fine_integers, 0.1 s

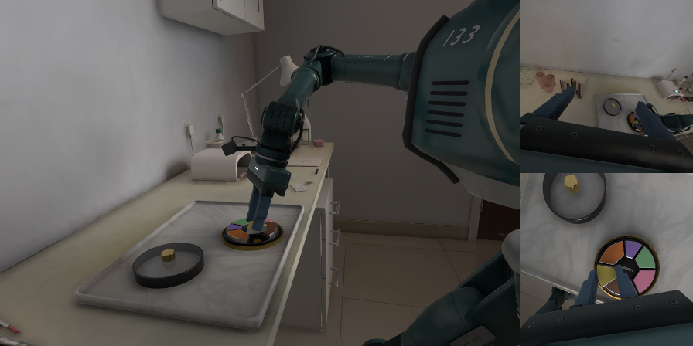R 426 -77 63, 27 15 -95, 53 -85 2, 31. L 381 234 423, 83 -29 -47, -29 -95 8, 110. Base. Camera 243 510 332, 26 -93 -27, -96 -26 -6
42575,-7659,6294,-29169,-8420,-4688,3145,38133,23399,42252,25069,-3133,14772,11000,0,0,0

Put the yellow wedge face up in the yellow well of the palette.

42595,-7697,5919,-29181,-8345,-4681,2173,38130,23387,42269,25068,-3135,14776,11000,-8,2,-1
